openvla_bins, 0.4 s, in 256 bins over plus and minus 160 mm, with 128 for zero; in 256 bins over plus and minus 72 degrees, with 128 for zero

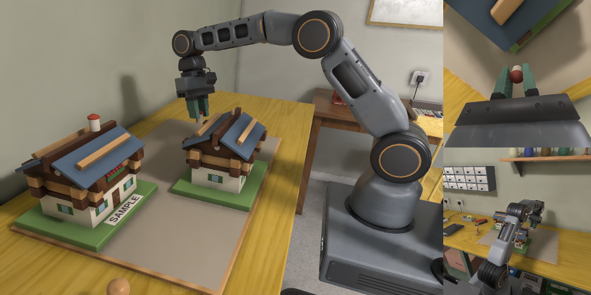R -65 -98 878, 12 96 24, -75 25 -61, 22. Base. Camera 1289, 6 -90 -44

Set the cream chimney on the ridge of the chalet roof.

167 95 63 128 128 128 4 128 128 128
